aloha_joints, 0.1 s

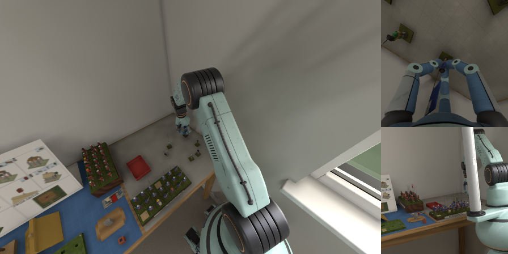R joints 18 41 86 -4 50 -23, 498 -195 48, -10 -7 -99, 99 13 -11, 6, tips 0 -13 147, 8 6 146, -8 5 146. Torso joints 268. Base. Head -41 46. Camera 34 157 698, 53 -46 -72, -65 -76 0
[0.316, 0.708, 1.500, -0.068, 0.872, -0.398, 0.04, 0.000, -0.013, 0.147, 0.008, 0.006, 0.146, -0.008, 0.005, 0.146, 0.268, 0.000, 0.000, 0.000, -0.713, 0.801]

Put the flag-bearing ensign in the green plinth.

[0.316, 0.705, 1.500, -0.068, 0.876, -0.399, 0.00, 0.000, -0.007, 0.144, 0.006, 0.003, 0.144, -0.005, 0.000, 0.143, 0.268, 0.000, 0.000, 0.000, -0.712, 0.801]
